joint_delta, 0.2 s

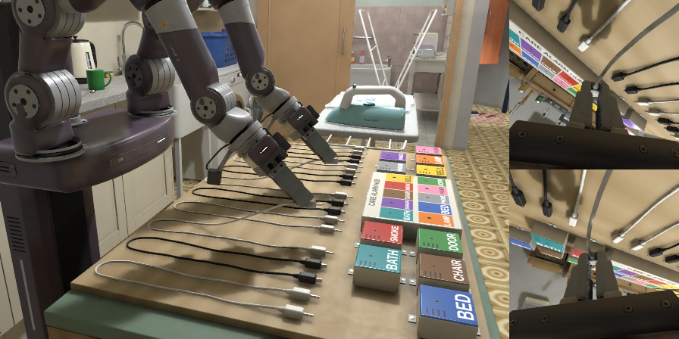R joints -5 14 37 103 4 -19 -33, 554 -152 93, 71 4 -70, -41 84 -37, 12. L joints -15 27 16 113 33 -23 13, 555 104 93, 71 3 -70, -40 84 -37, 12. Torso joints 684. Base. Camera 701 -860 390, -30 90 -32, 95 32 0

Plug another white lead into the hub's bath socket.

R501464469506413548320488 L516449489497584550650488 B500500500
